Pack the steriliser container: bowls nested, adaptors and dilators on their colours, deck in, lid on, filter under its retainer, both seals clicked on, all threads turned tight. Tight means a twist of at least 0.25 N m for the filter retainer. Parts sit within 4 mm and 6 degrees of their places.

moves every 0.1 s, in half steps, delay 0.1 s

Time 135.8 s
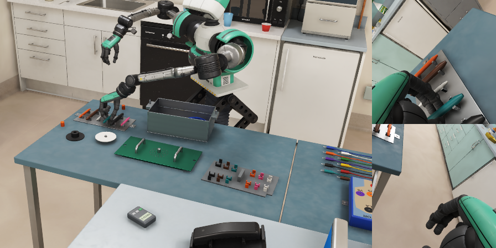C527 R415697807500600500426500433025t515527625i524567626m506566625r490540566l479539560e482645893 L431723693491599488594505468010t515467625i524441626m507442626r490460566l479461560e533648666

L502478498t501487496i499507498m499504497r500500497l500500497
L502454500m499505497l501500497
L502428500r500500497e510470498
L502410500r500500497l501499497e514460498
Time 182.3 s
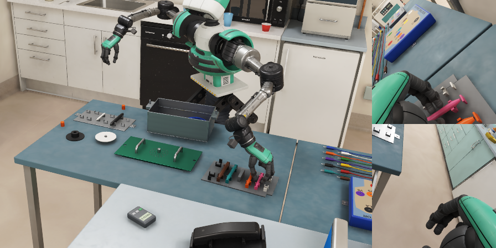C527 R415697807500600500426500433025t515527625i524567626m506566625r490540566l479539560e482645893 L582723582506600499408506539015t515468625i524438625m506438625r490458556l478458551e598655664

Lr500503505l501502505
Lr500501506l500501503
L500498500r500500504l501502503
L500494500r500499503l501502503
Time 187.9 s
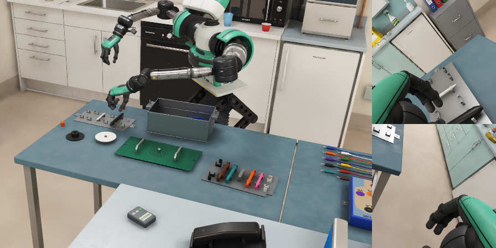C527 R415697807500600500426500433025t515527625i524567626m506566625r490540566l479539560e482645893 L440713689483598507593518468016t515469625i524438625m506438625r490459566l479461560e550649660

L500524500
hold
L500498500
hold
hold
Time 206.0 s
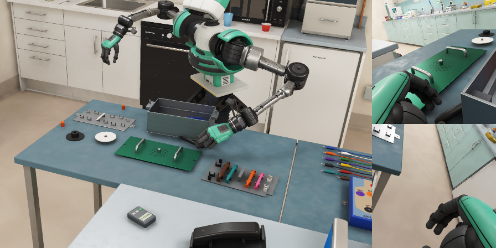C527 R415697807500600500426500433025t515527625i524567626m506566625r490540566l479539560e482645893 L532723641450584522572526565024t515473625i524433625m507434626r490460566l478461560e633665700

hold
L498500502
L498500502498500500500
L498500502496500501500
L498500502496498501500
L497500504496498499500
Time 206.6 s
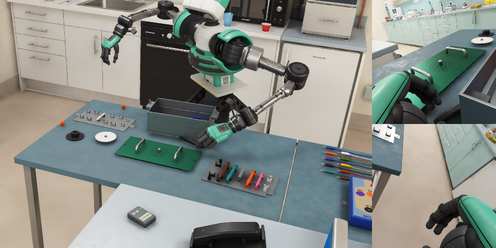C527 R415697807500600500426500433025t515527625i524567626m506566625r490540566l479539560e482645893 L532723642450584520572528564024t515473625i524433625m507434626r490460566l478461560e633665700

L497498504496500499500
L495498503496500501500t500501500
L497498504496500501500
hold
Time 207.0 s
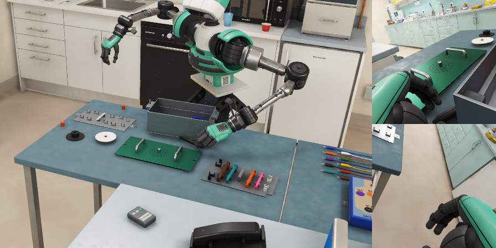C527 R415697807500600500426500433025t515527625i524567626m506566625r490540566l479539560e482645893 L531723642449585517571529564024t515473625i524433625m507434626r490460566l478461560e633665701

L498498502496498501500
hold
L496500499496500499500
L496500499496500499500
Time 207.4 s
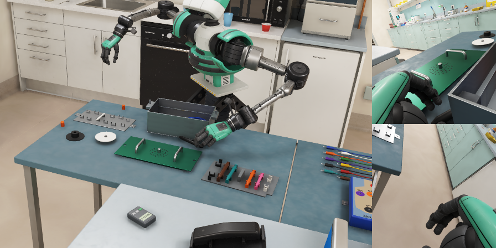C527 R415697807500600500426500433025t515527625i524567626m506566625r490540566l479539560e482645893 L531723642449585515570531564024t515473625i524433625m507434626r490460566l478461560e634665701

L496500501
L496498499496498501500
L496498499
L496500499496500499500
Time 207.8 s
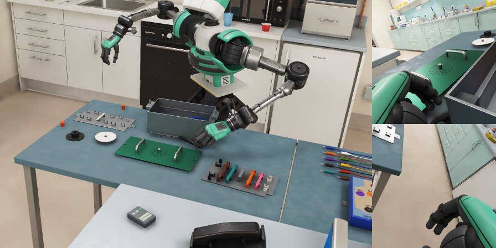C527 R415697807500600500426500433025t515527625i524567626m506566625r490540566l479539560e482645893 L530723642449585512570534563024t515473625i524433625m507434626r490460566l478461560e634665701

L496500499496500499500
L496500499
L496500499498500502500
L494500497
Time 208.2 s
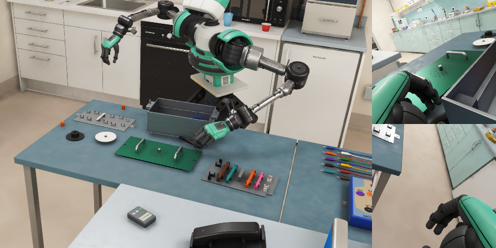C527 R415697807500600500426500433025t515527625i524567626m506566625r490540566l479539560e482645893 L529723642449585510570535562024t515473625i524433625m507434626r490460566l478461560e633665701

L495498495498498500500
L493498493
L493498493
L493500493
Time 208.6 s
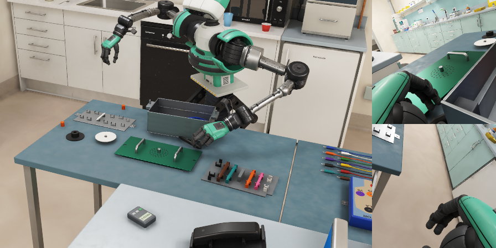C527 R415697807500600500426500433025t515527625i524567626m506566625r490540566l479539560e482645893 L528723641449585509570536562024t515473625i524433625m507434626r490460566l478461560e633664699

L493500493
L493500495
L495498495
L498492498
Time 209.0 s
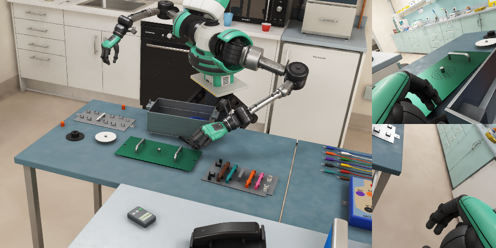C527 R415697807500600500426500433025t515527625i524567626m506566625r490540566l479539560e482645893 L526723640448585509570536562024t515473625i524433625m507434626r490460566l478461560e632664697

L502484500
L501472504498502498500
L499464504499502494500
L493474507498500484500
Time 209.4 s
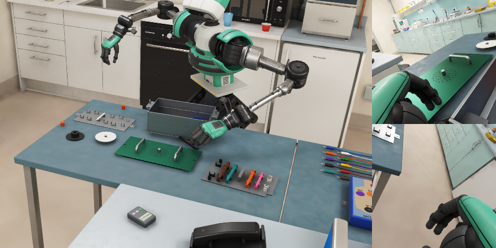C527 R415697807500600500426500433025t515527625i524567626m506566625r490540566l479539560e482645893 L526718640450586509570535562024t515473625i524433625m507434626r490460566l478461560e632659696

L489488508498498475500e473394455
L484498512498498473500e461394453
L481500515498500475500
L481502517498500475500
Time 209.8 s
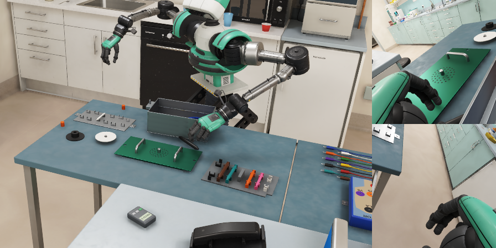C527 R415697807500600500426500433025t515527625i524567626m506566625r490540566l479539560e482645893 L524716642464593507575524561024t515473625i524433625m507434626r490460566l478461560e625638687

L483500518498500471500
L483498516497498467500
L481498517497500465500
L481500517497500467500
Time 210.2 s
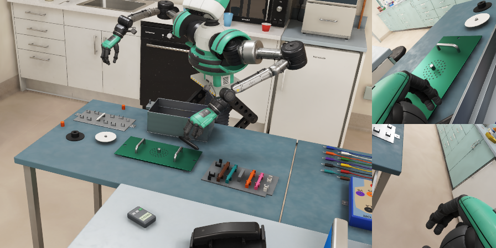C527 R415697807500600500426500433025t515527625i524567626m506566625r490540566l479539560e482645893 L521717646486599506579508561024t515473625i524433625m507434626r490460566l478461560e620638682

L485500516498500473500
L490500511497500479500
L495500507498500488500
L497500504
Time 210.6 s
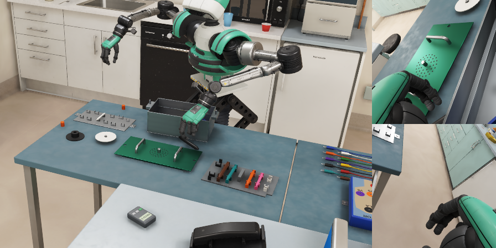C527 R415697807500600500426500433025t515527625i524567626m506566625r490540566l479539560e482645893 L519717649504600504580494560024t515473625i524433625m507434626r490460566l478461560e616641677

hold
hold
Lt500499500i500501500m500501500
L500504500
L500508500
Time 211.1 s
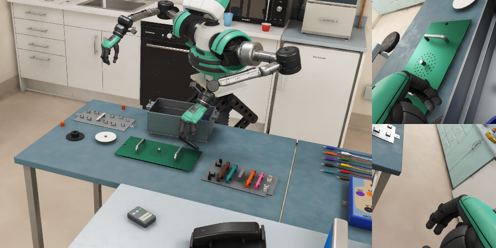C527 R415697807500600500426500433025t515527625i524567626m506566625r490540566l479539560e482645893 L519717649505600504579494560023t515472625i524434625m507434626r490460566l478461560e616641676

L500512500
L500512500
L500510500
L500510500
